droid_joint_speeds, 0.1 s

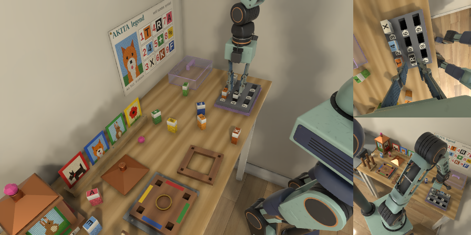R joints -11 30 -4 123 4 27 65, 422 45 97, -1 -1 -100, -87 -49 1, 30. Torso joints 406. Base. Camera -118 617 642, 65 -35 -68, -53 -85 -6

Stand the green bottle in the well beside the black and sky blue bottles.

[-0.54, -0.04, -0.11, -0.35, 0.03, 0.40, 0.67, 0.78, -0.001, 0.000, 0.000, 0.00]
